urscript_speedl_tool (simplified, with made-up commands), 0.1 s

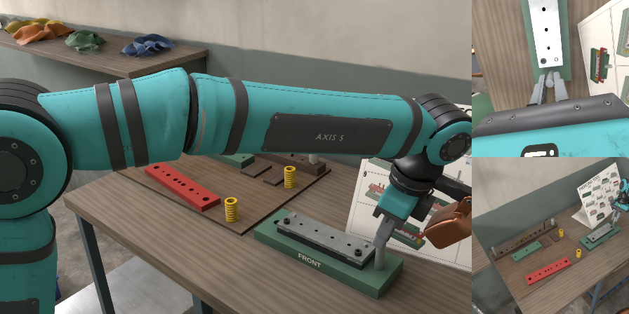R 224 479 609, -21 97 16, 60 0 80, 15. Base. Camera 572, -3 45 89, 100 6 0

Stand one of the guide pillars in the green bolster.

speedl(in_tool([0.001, 0.000, 0.004, 0.00, 0.00, 0.00]), a=5)
rq_move(190)
set_base([0.000, 0.000, 0.00])
